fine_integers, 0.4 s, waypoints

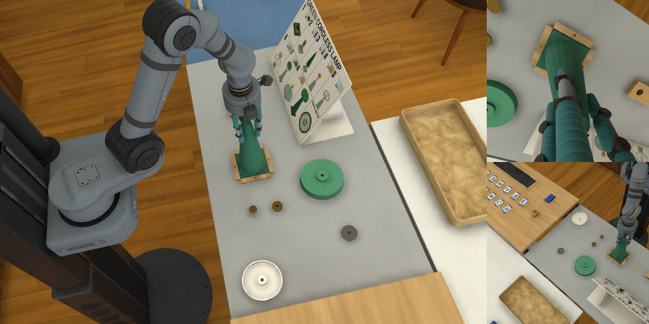R 481 198 188, 0 0 -100, -94 33 0, 44. Camera 420 -563 1244, 2 53 -85, 98 -19 -10
48095,19832,18833,-18156,25630,-12,4401

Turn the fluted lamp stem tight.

48054,19836,18909,-16973,26432,-12,3606
